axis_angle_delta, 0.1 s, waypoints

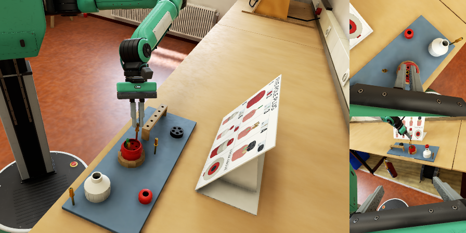R 371 -232 366, 27 80 -54, 94 -34 -4, 110. L 612 311 163, 50 -14 -86, -27 -96 0, 9. Camera 1153 49 652, -65 47 -60, 50 86 13

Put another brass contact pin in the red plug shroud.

right position: 0.0 -0.1 0.0; rotation: 0.07 -0.04 -1.00 0.3
left position: 0.0 0.2 -0.8; rotation: 0.49 0.00 -0.87 0.2; gripper: 0.0
